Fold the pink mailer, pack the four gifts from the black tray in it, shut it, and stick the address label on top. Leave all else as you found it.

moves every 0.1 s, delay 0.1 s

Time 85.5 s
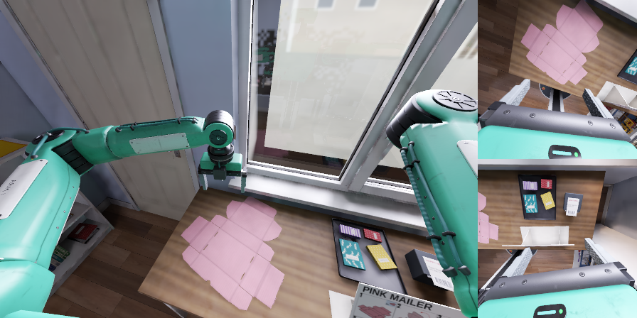C540 R677589308499600499600501494110e587534323 L485601340500600500600500494110e394558326 E504541

E433581
E451559
hold
hold
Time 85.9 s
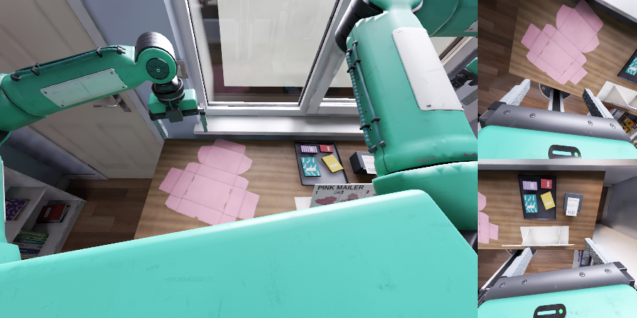C558 R651583356499600499598501520110e559528347 L457596337500600500598500520110e372552300 E489559

hold
hold
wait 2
R499485481492511493500 L500501499499504498500
R498470463484521485500 L501502499498509496500
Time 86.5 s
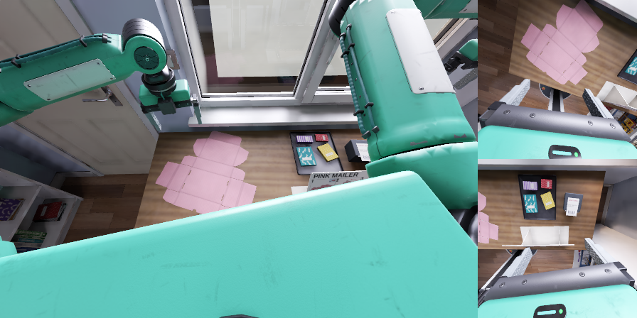C560 R648583360499600499598501522110e557527349 L455595337500600500597500522110e371552298 E488560

R494462459483526480500 L500503499498511494500
R490461461485527478500 L499503499498511494500
R488462465488527476500 L500504500498511494500
R487462469491526473500 L502504500497511494500
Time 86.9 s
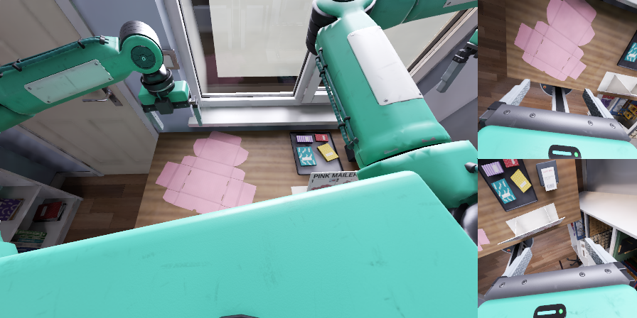C560 R647568344521594473596476489110e546537350 L455597337508600496599493508110e370555296 E488560

R485464474494524471500 L502504500498512495500
R483467479497523470500 L501505500498512494500
R481470483500521468500e478543493 L500506500498511494500
R481473487502517467500e477545490 L500506501499511494500
